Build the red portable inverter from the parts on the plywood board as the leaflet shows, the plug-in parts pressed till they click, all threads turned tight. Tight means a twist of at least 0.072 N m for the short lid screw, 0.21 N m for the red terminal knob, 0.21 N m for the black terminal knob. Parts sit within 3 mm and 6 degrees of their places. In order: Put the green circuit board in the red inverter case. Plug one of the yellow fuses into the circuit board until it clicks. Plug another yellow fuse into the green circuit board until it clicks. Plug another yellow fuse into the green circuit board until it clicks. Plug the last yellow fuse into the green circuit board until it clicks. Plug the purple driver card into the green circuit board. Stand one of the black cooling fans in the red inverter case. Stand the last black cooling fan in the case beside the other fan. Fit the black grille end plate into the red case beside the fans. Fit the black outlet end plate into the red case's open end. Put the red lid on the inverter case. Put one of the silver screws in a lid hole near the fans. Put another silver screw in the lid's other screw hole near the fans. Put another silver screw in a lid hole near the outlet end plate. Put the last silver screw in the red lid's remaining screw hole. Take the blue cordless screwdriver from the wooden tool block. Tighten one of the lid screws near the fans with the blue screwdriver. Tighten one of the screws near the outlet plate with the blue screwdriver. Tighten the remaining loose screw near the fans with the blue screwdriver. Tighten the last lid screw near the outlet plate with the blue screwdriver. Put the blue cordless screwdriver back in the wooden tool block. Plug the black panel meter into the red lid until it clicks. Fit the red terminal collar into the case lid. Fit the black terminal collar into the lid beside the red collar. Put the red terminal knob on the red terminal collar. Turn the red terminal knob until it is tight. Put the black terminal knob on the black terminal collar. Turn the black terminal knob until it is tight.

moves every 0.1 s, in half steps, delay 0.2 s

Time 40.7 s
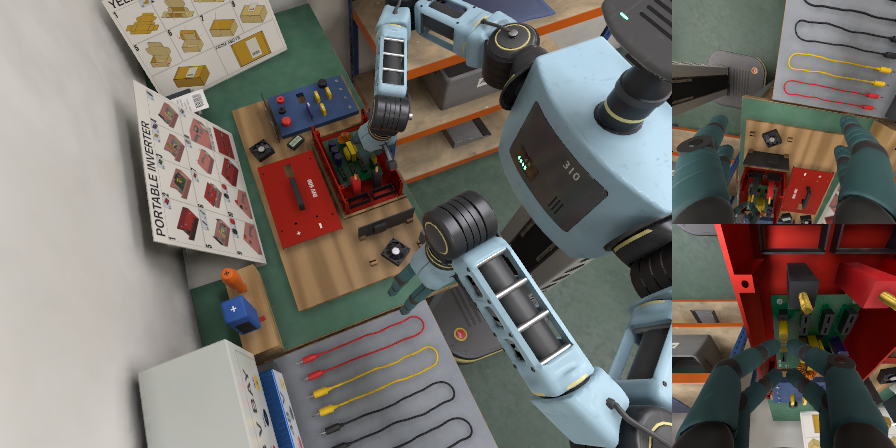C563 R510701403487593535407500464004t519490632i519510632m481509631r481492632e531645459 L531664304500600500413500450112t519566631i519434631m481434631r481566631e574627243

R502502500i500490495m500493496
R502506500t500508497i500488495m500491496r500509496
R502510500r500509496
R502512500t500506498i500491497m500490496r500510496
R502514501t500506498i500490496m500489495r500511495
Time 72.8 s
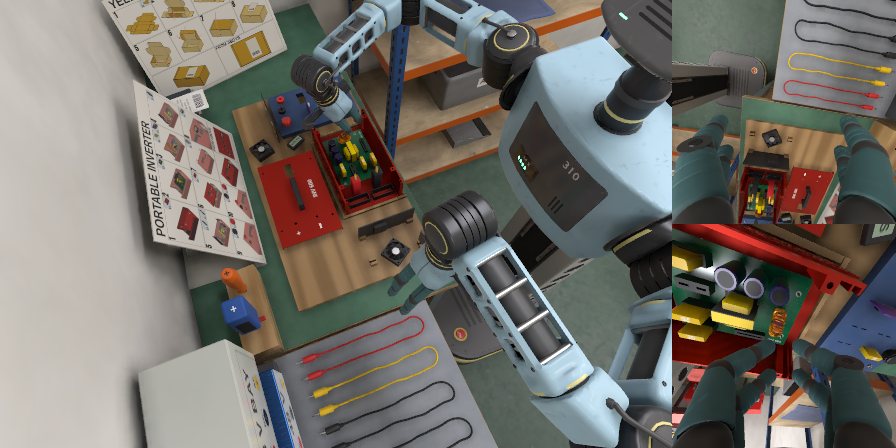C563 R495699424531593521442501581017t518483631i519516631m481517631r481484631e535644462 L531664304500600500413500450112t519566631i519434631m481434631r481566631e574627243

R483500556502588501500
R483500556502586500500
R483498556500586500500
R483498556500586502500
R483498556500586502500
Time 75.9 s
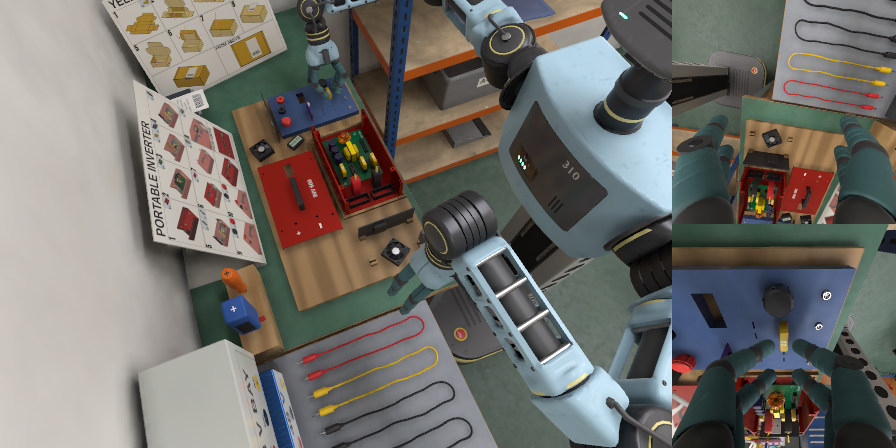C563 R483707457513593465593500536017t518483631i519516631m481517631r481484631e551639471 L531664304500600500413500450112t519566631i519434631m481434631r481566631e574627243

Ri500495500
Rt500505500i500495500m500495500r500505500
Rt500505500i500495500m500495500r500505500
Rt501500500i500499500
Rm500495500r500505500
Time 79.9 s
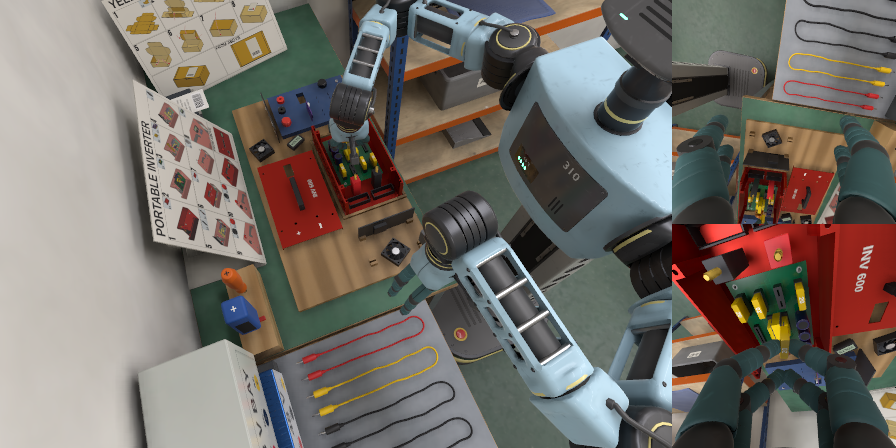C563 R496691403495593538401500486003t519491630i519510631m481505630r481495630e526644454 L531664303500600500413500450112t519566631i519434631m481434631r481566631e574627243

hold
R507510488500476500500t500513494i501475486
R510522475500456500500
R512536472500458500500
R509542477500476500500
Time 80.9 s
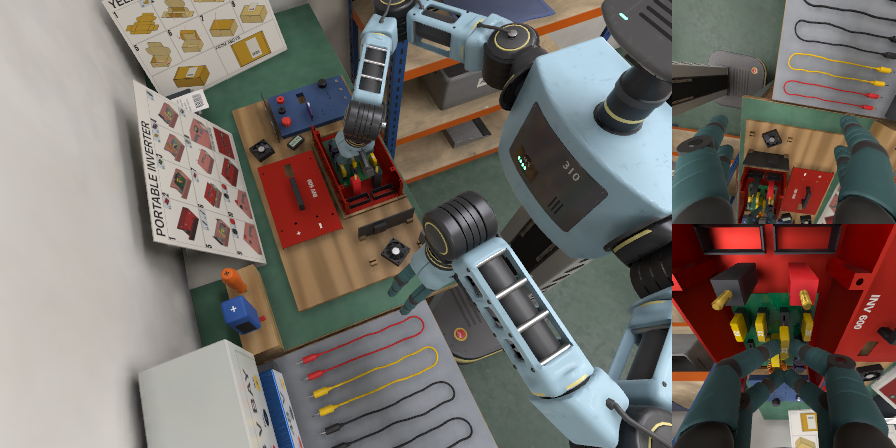C563 R497700398487593535407500464003t519491630i519510631m481505630r481495630e525647452 L531664304500600500413500450112t519566631i519434631m481434631r481566631e574627243

hold
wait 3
R504502499501498504500
R503504497501498506500
R503506497504498507500
R503504497504498507500
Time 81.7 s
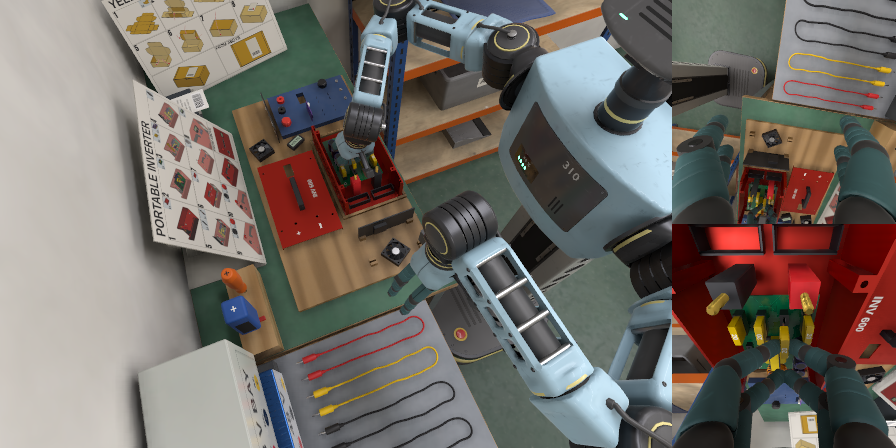C563 R497701398486593535407499464003t519491630i519510631m481505630r481495630e525647452 L531664304500600500413500450112t519566631i519434631m481434631r481566631e574627243

R504506499
R504506499500498502500
R502506500
R502506500
R502506501
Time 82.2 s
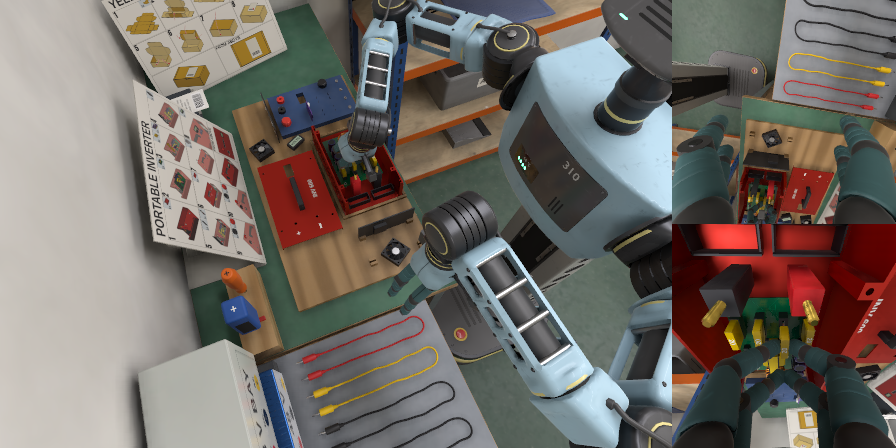C563 R497702398482591536407497463003t519491630i519510631m481505630r481495630e525648452 L531664303500600500413500450112t519566631i519434631m481434631r481566631e574627243

R502506501
hold
hold
hold
Rt500507497i501487494m500490495r500510495
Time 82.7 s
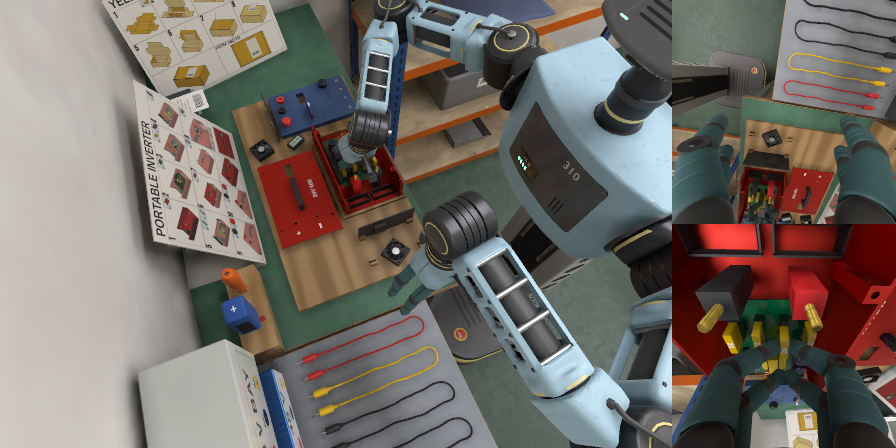C563 R497703398482592536407497462003t519491630i519510631m481505630r481495630e525648452 L531664303500600500413500450112t519566631i519434631m481434631r481566631e574627243

Rt501500500i500501500m500499500r500499500
Rt500498500i500502500m500502500r500498500
Rt500496500i500504500m500504500r500496500
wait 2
Rm500504500r500496500
Rm500504501r500496501
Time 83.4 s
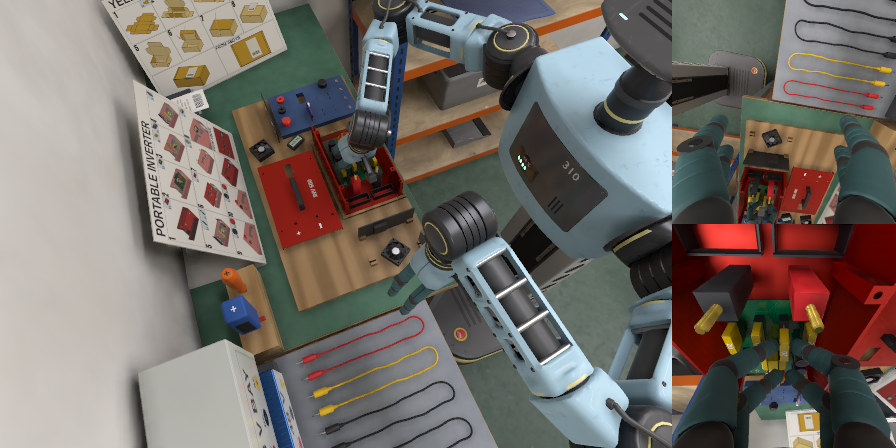C563 R497704398482592536407497463011t519487630i519514631m481509630r481491630e525648452 L531664304500600500413500450112t519566631i519434631m481434631r481566631e574627243

R502496500r500496501
R500490500500502498500t500499501
R500484500499502496500m500502500
R500482500499504494500r500499500
R500484500499502494500m500501500
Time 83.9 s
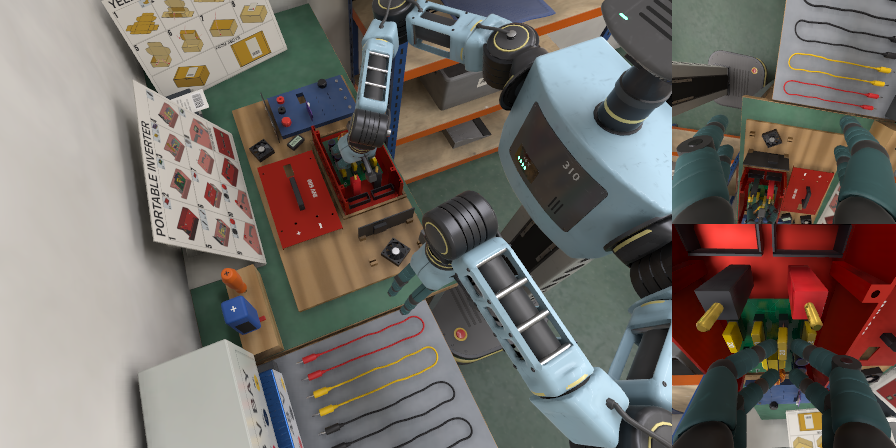C563 R497703398483592536407497463012t519486631i519515631m481513631r481487631e525648452 L531664304500600500413500450112t519566631i519434631m481434631r481566631e574627243

hold
hold
hold
Rt500506500i500494500m500496500r500505500
hold
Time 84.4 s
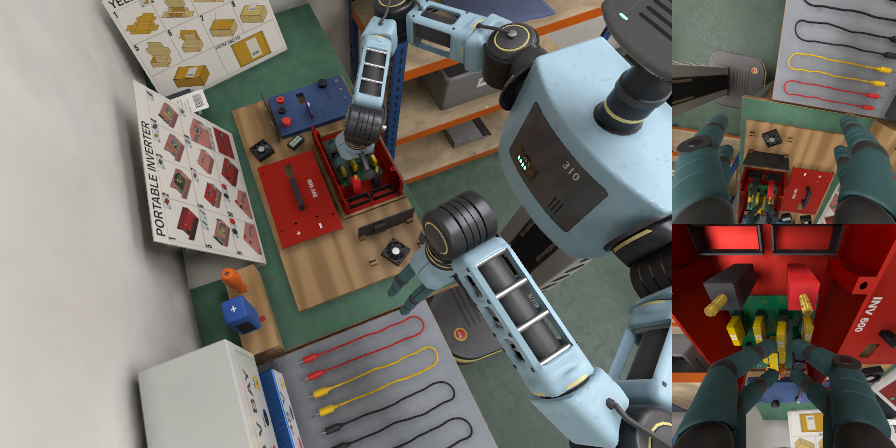C563 R497701398486593535407500464013t519485631i519515631m481514631r481486631e525648452 L531664304500600500413500450112t519566631i519434631m481434631r481566631e574627243

Rt500506500m500495500r500505500
Rt500504500i500497500m500495500r500505500
Rt500501499i500499499r500505500
Rm500495500r500505500
Rt500503499i500496499m500499500r500501500
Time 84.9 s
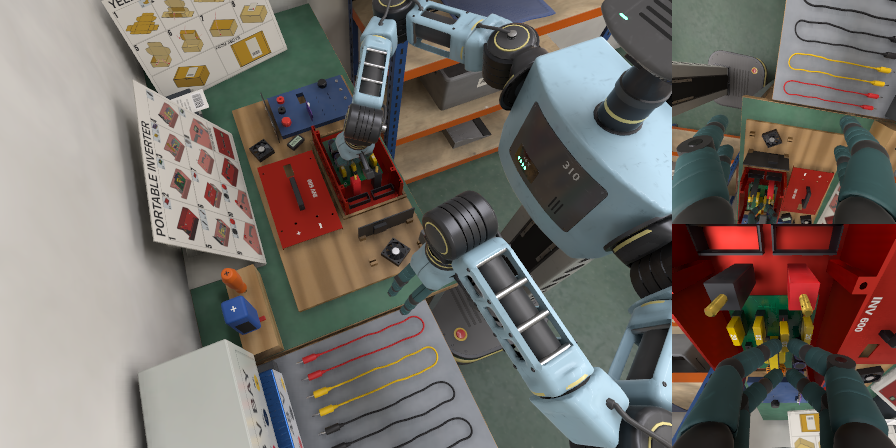C563 R497701398486593535407500464004t519491632i519511632m481509631r481492631e525648452 L531664304500600500413500450112t519566631i519434631m481434631r481566631e574627243

Rt500508497i500489496m500492496r500508496
R502502500
R502506500i500489496
R502510500
R502514501t500505498i500491496m500492496r500508496
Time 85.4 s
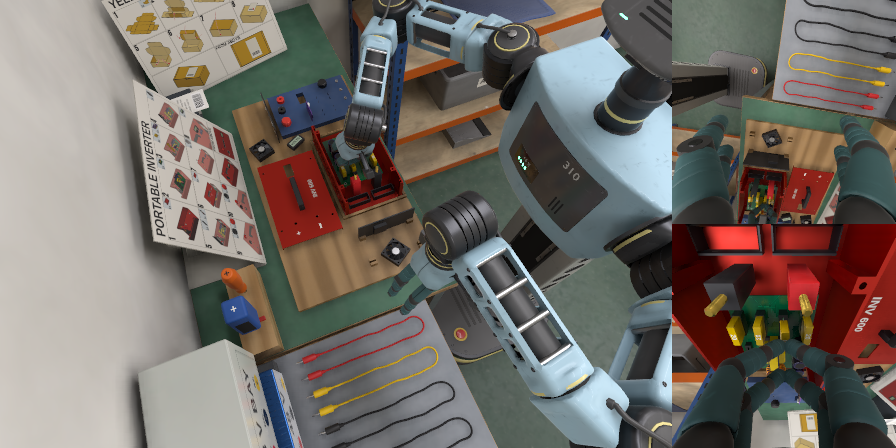C563 R497701398486593535407500464000t519495630i519507630m481507630r481495631e525648452 L531664303500600500413500450112t519566631i519434631m481434631r481566631e574627243

R502514501t500506498i500490496m500491496r500509495
R502516501t500507497i500489495m500490495r500510494
R502518501i500488495m500488495r500512494
R503522503t500508496i500487494m500487493r500513493
R501524504t500509496i500486494m500486493r500514493
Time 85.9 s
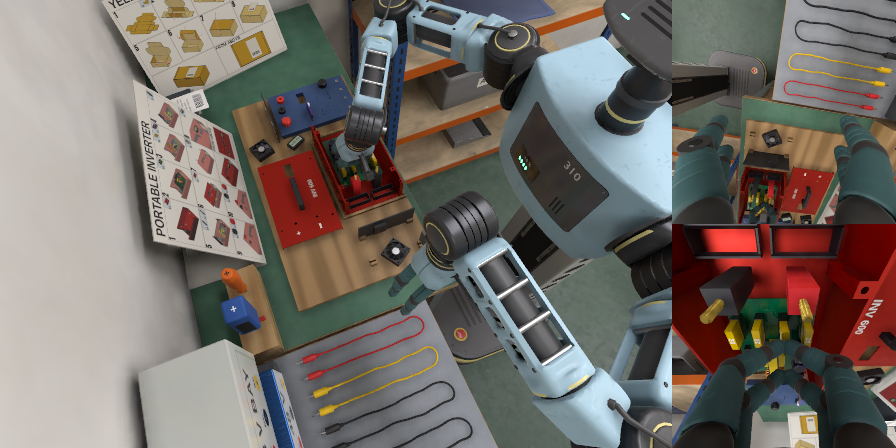C563 R497702397486593535407499464000t519495630i519506630m481506630r481495630e525648452 L532664303500600500413500450112t519566631i519434631m481434631r481566631e574627243

R501524504t500510495i500485493m500485492r500515492
R500522502t500511495i500485492m500484491r500516491
Rt500512495i500484492m500483491r500517491
Rt500513494i500483491m500482490r500518489
Ri500481491m500481490r500520489
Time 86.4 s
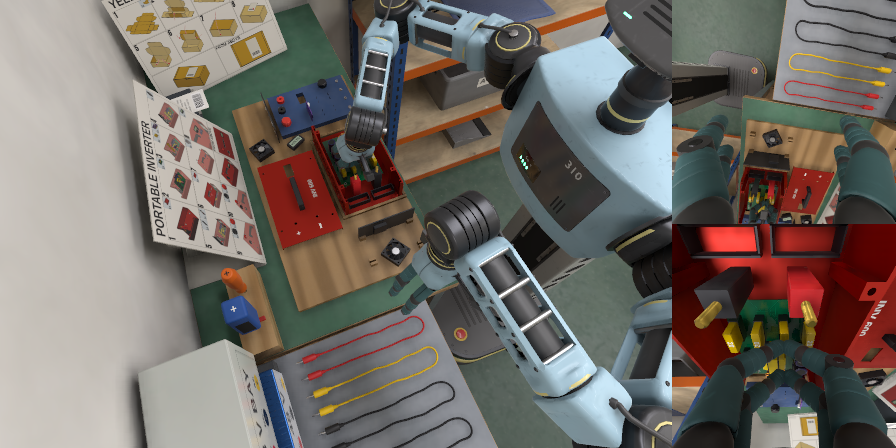C563 R497703398486593535407499464000t518495630i519505629m481506630r481495630e525648452 L532664304500600500413500450112t519566631i519434631m481434631r481566631e574627243

Rt500514493i500480490m500480488r500521488
hold
R502516501t500515492i500478488m500478487r500522486
R502506501t501516492i500477487m500477486r500523485
R502498500t501516491i500476486m500476485r500524484
R502488500t501517491i500475485m500475484r500525483
R502480500t500518490i500474484m500474483r500526482
R502472501i500473483m500473482r500527482
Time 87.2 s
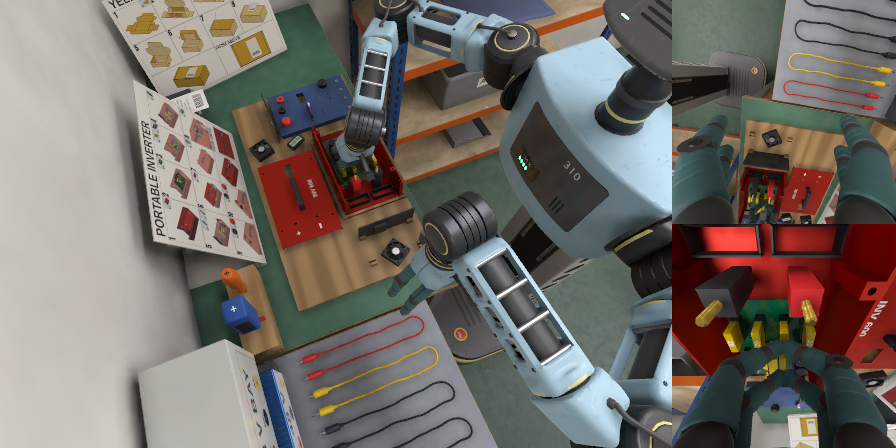C563 R497703398487593535407500464000t519495629i519505629m481506630r481496630e525648452 L531664303500600500414500450112t519566631i519434631m481434631r481566631e574627243

R501466504t500516491i500476485m500476484r500524484
R498460507500504500500t500506496i500488493m500488493r500511493
R493462512500520500500t500494501i500504500m500503500r500495500
R486472520498546500500t500490501i500510501m500509501r500490501
R482484525497570503500t500491502i500509502
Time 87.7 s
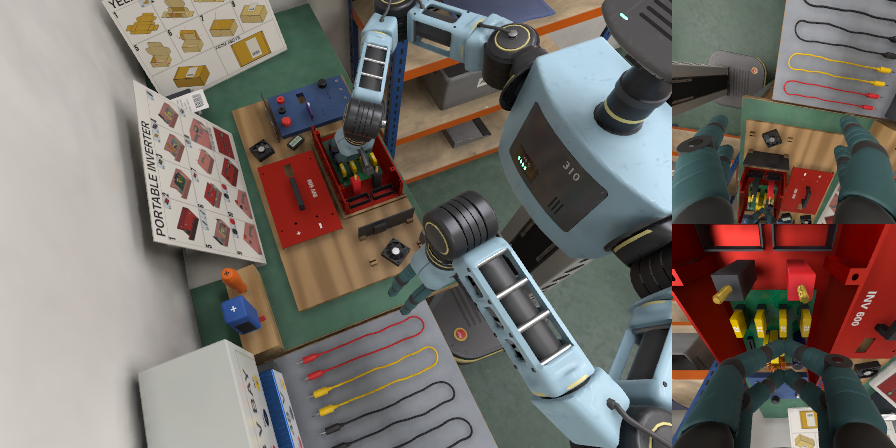C563 R496696398487593535406500465000t519495629i519506629m481506630r481495630e525647452 L531664303500600500413500450112t519566631i519434631m481434631r481566631e574627243

R477492533497582503500r500493501e500492502
R476496537497586503500
R475498539497586503500
R473498540495586503500
R473500540495586503500
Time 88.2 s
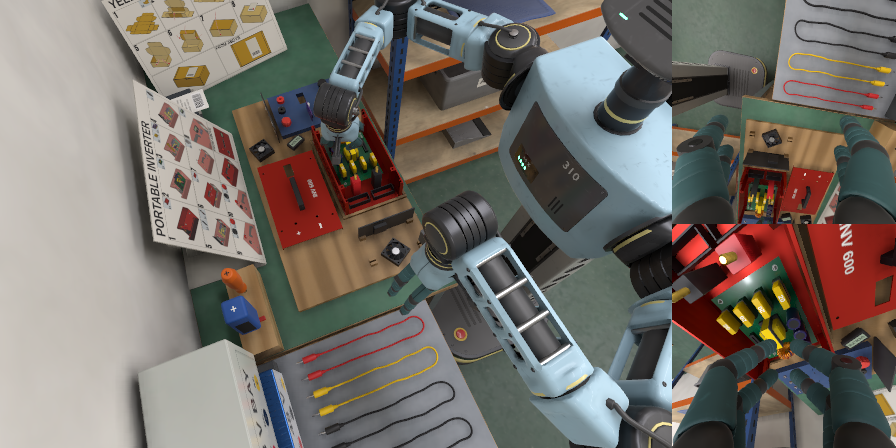C563 R492694405505594535401499517013t519485631i519514631m481514631r481485631e525645453 L531664304500600500413500450112t519566631i519434631m481434631r481566631e574626243

R475500541495586503500
R475500539497586503500
R475498541497584503500
R475498541497584503500
R477498541497584505500
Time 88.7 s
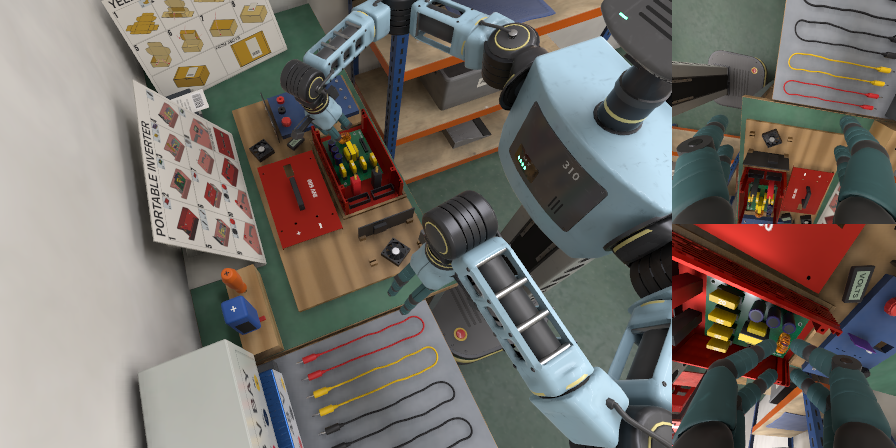C563 R486694413523595522432499573013t519485631i519514631m481515631r481485631e527645456 L531664304500600500413500450112t519566631i519434631m481434631r481566631e574627243

R477498541500586506500
R477500539501586506500
R477498539501586506500
R477498539501584506500
R477498541503586505500
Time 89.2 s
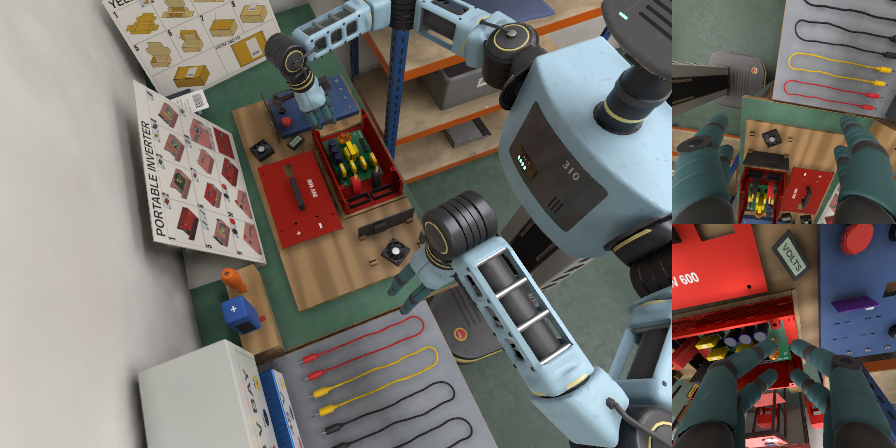C563 R480694423528596502496499600013t519485631i519514631m481515631r481485631e531644459 L531664304500600500413500450112t519566631i519434631m481434631r481566631e574627243

R477498541503586505500
R479498538504586507500
R479498538504584507500
R479500538504584507500
R483498531501570506500
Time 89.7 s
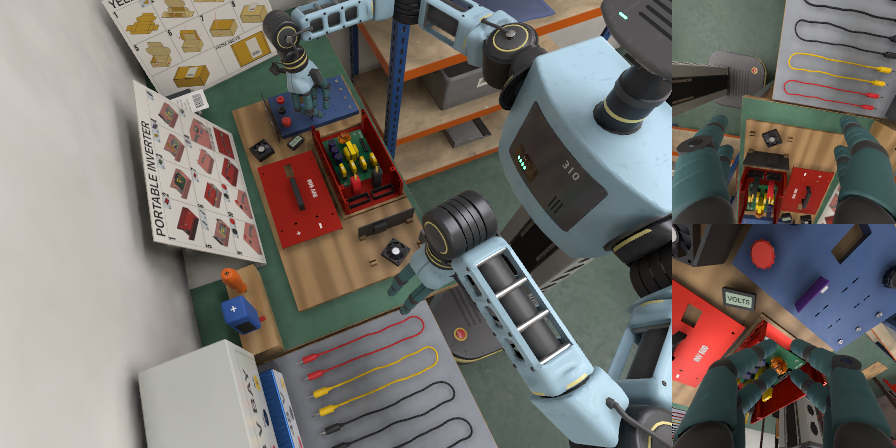C563 R475694430522597489552498586013t519485631i519514631m481515631r481485631e535644462 L531664304500600500413500450112t519566631i519434631m481434631r481566631e574627243

R490498519501544504500
hold
hold
hold
R498504509500528502500
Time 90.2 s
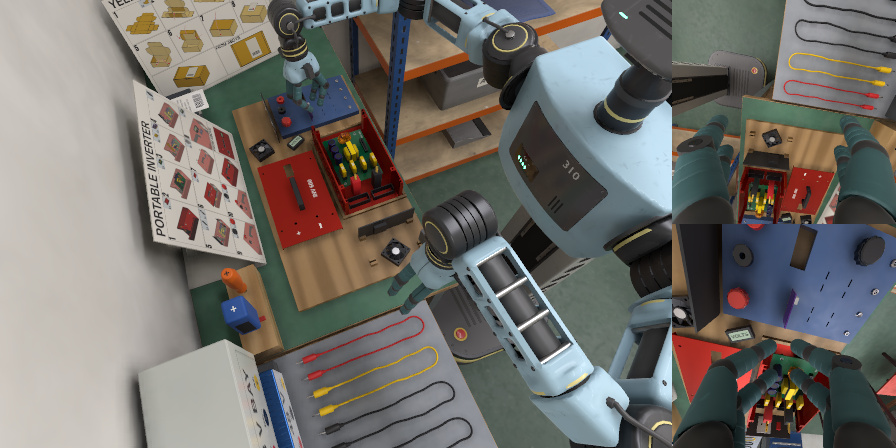C563 R472694435514598483580499560013t519485631i519514631m481515631r481485631e538643465 L531664304500600500413500450112t519566631i519434631m481434631r481566631e574627243

R494510516501552504500
R491520521501554504500
R492528518500534502500
R495528512
R497522505
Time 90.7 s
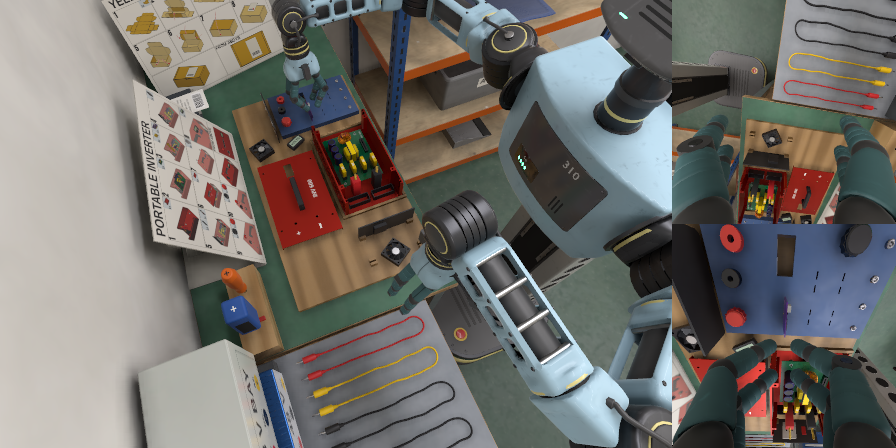C563 R470696438508598481592500539013t519485631i519514631m481515631r481485631e541642466 L531664304500600500413500450112t519566631i519434631m481434631r481566631e574627243

R500514500
hold
hold
hold
hold
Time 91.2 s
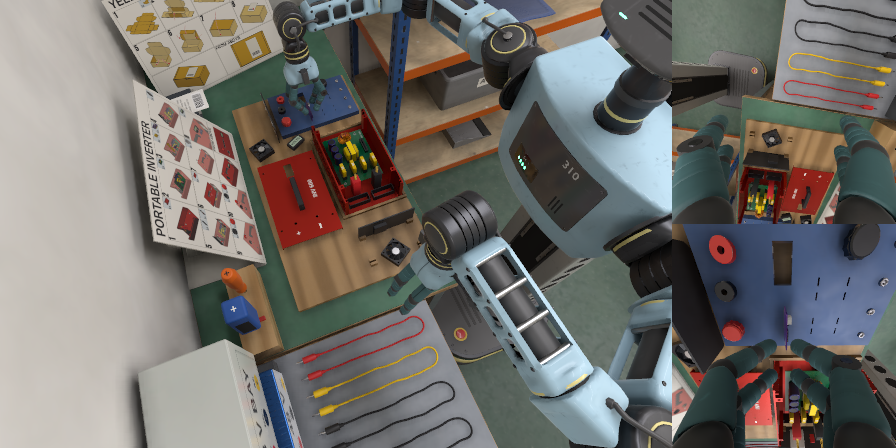C563 R470700439508598480593500536013t519485631i519514631m481515631r481485631e540643466 L531664304500600500413500450112t519566631i519434631m481434631r481566631e574627243

R506514499502500500500
R508528500
R508534500
R506528500502500500500
R504518501
R504510499
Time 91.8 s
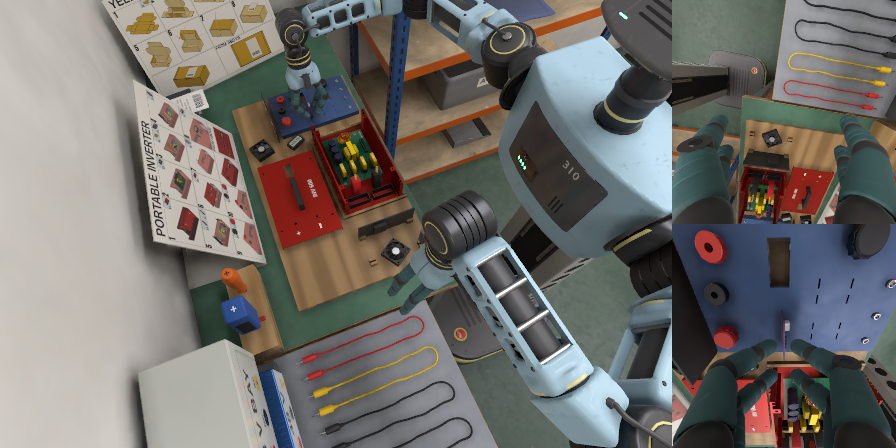C563 R470705439508598481593499536013t519485631i519514631m481515631r481485631e541643466 L531664304500600500413500450112t519566631i519434631m481434631r481566631e574627243

R502504500
hold
hold
Rt500506500i500495500m500496500r500504500
hold
Rt500506500i500495500r500504500
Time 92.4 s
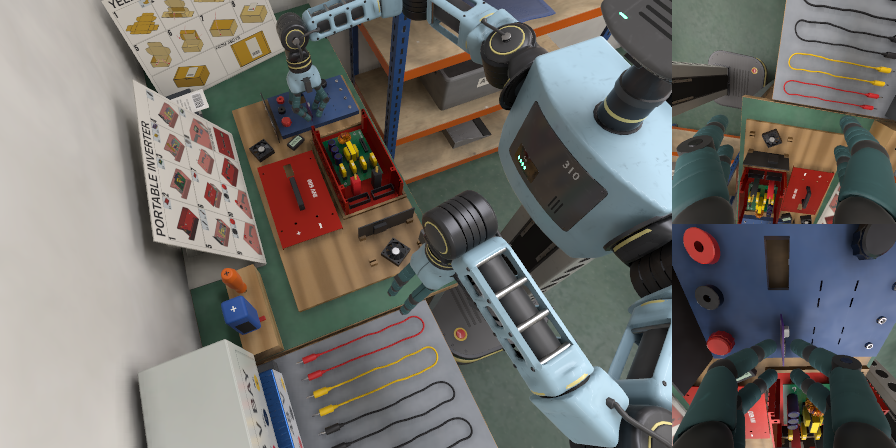C563 R470707439508598482593499536013t519485631i519514631m481515631r481485631e540644466 L531664304500600500413500450112t519566631i519434631m481434631r481566631e574627243

Rt500506500i500495500m500496500r500504500
Rt500506500i500495500m500496500r500504500
Rt500501499i500495500m500496500r500504500
R504494499t500500499i500499499m500496500r500505500
R504474499i500500499m500496500
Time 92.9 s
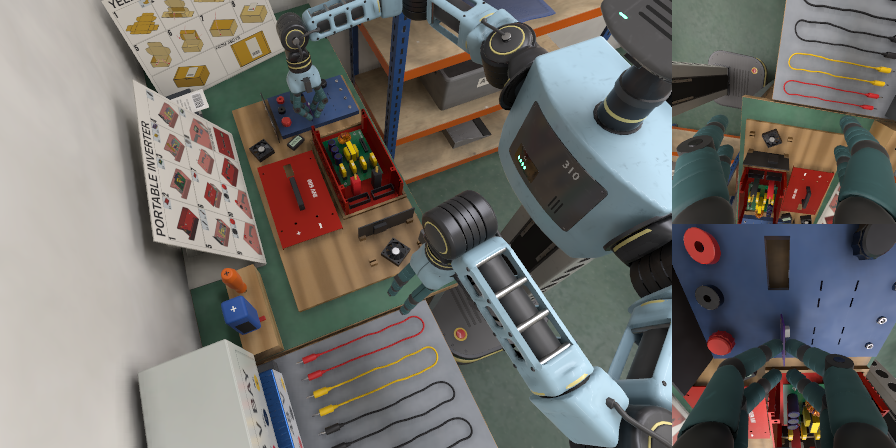C563 R470707439508598482593499536000t519493632i519508631m481509631r481490631e540644466 L531664304500600500413500450112t519566631i519434631m481434631r481566631e574627243

R503450497t500509497i500491496m500493497r500507497
R507424494t500514494i500483492m500486492r500514492
R519414485t500517492i500476487m500480488r500520488
R547426464
R578448441
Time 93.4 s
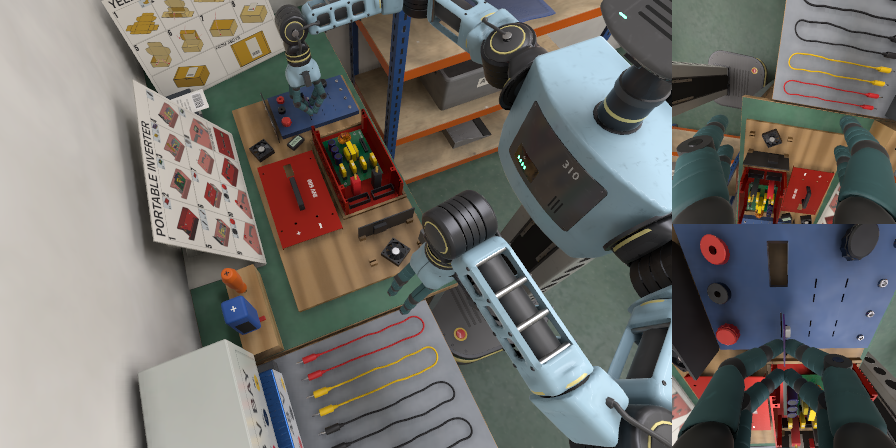C563 R471700439508598482593499536000t519494631i519507631m481506630r481494631e541643466 L531664304500600500413500450112t519566631i519434631m481434631r481566631e574627243

R602472423498500500500
R614488414
R618496411e553488522
R616504411e543492516
R604520420e532498511
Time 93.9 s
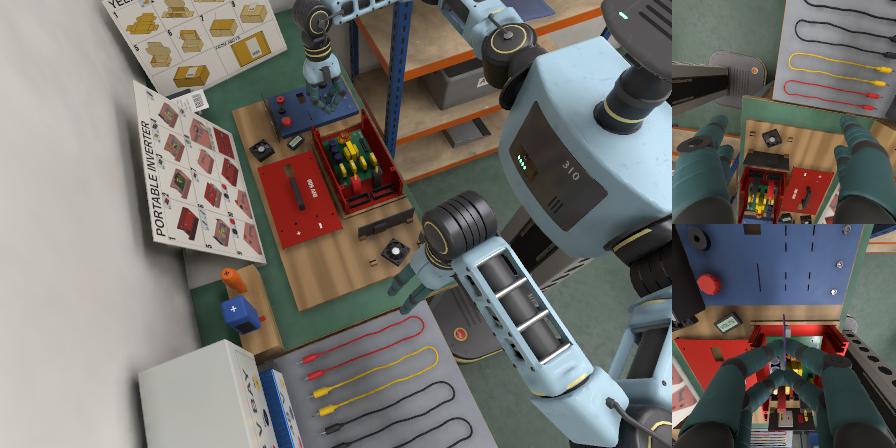C563 R488690425506598482594500535000t519495631i519507631m481505630r481495630e553637472 L531664304500600500413500450112t519566631i519434631m481434631r481566631e574627243

R588538433
R561550454
R534550473
R514538488
R507526496
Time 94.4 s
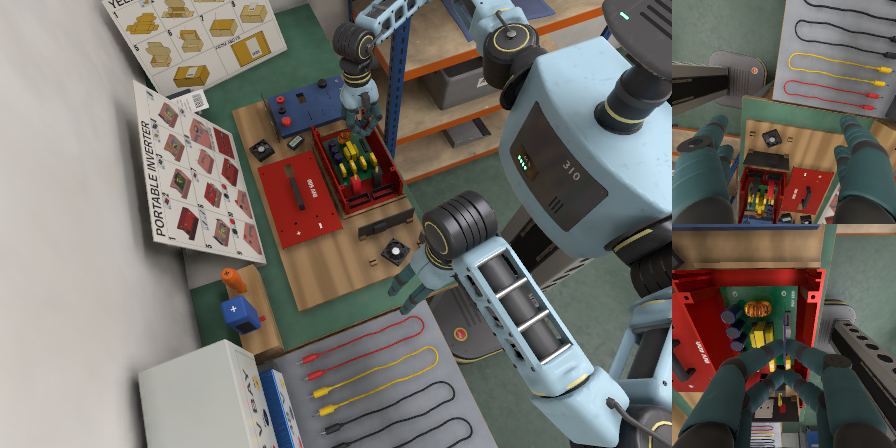C563 R506695412507598482594500535000t519495631i519507631m481505630r481495630e558636473 L531664304500600500413500450112t519566631i519434631m481434631r481566631e574627243

R504514499498500500500
R504506499
hold
hold
hold
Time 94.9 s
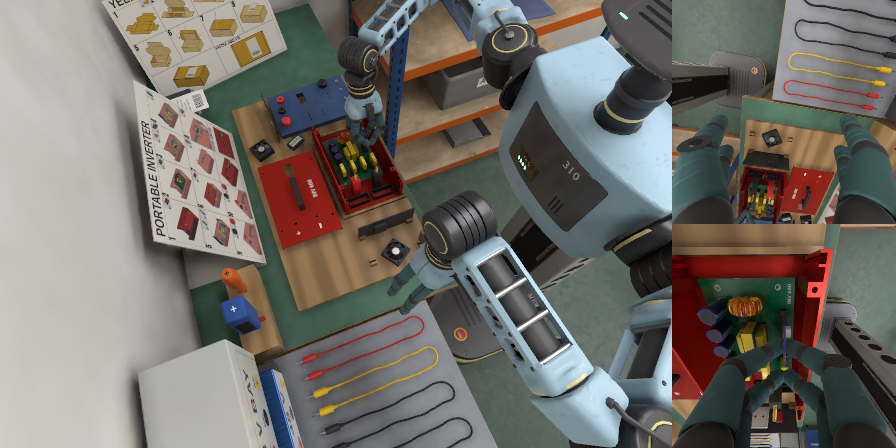C563 R507701410507598481594500535000t519495631i519507631m481505630r481495630e558637473 L531664304500600500413500450112t519566631i519434631m481434631r481566631e574627243

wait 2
R502500500500500498500
R500504500501498498500
R500506500501498496500
R500506498501498496500
R500506500
R502506500
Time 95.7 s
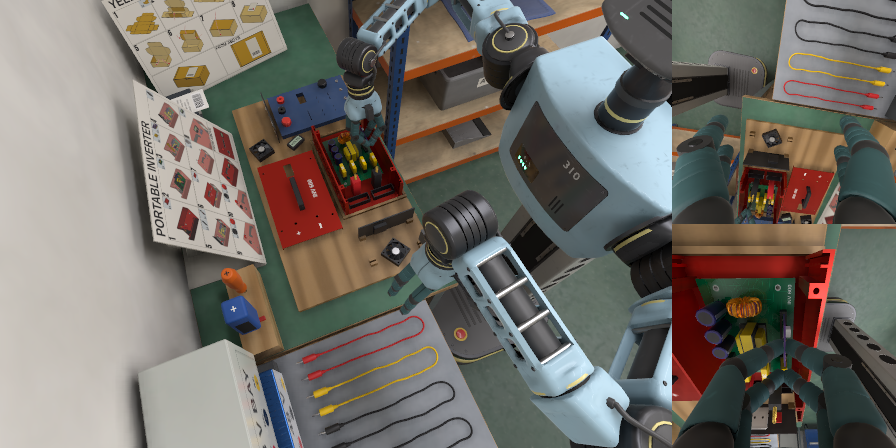C563 R507702410509598481593499536000t519495631i519507631m481505630r481495630e557637473 L531664304500600500413500450112t519566631i519434631m481434631r481566631e574627243

R502506500
R502506500
R502506500
R502506500
hold
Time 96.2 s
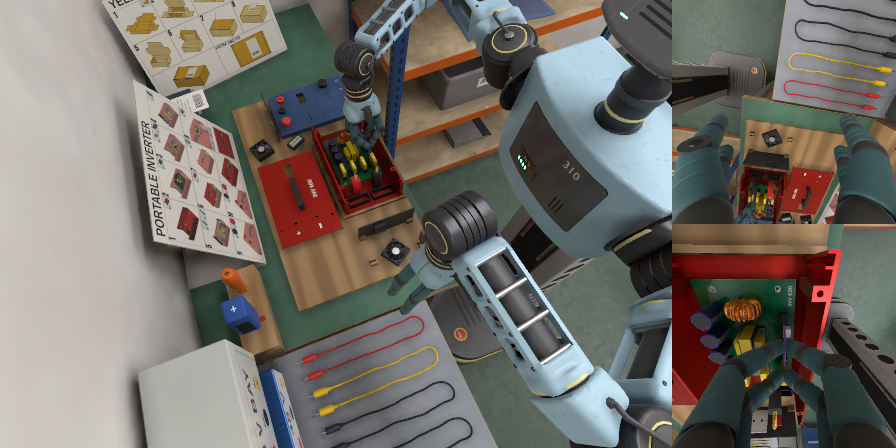C563 R507703410511598481593497536000t519495631i519507631m481505630r481495630e556637473 L531664304500600500413500450112t519566631i519434631m481434631r481566631e574627243

hold
hold
R501506498
R501508498
R504512499t500514493i500477486
R502512500
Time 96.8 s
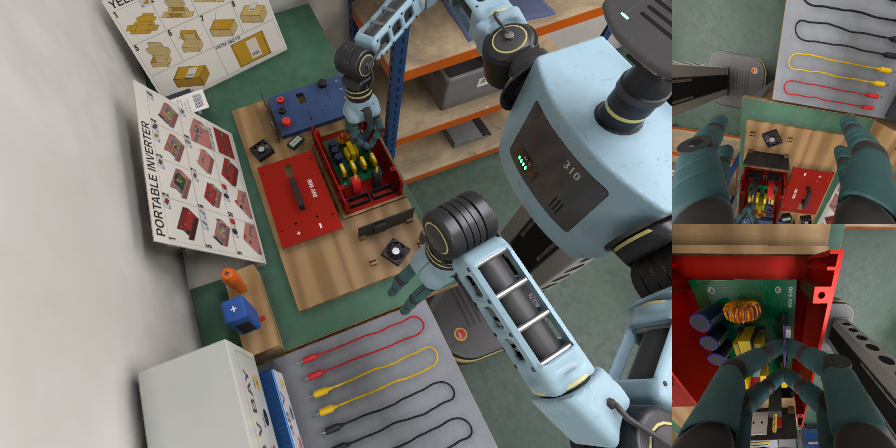C563 R507704410510598481593497536000t519495631i519507631m481505630r481495630e556637473 L531664304500600500413500450112t519566631i519434631m481434631r481566631e574627243

R502514500
R502514500
R502506501
R502498501
R502492501
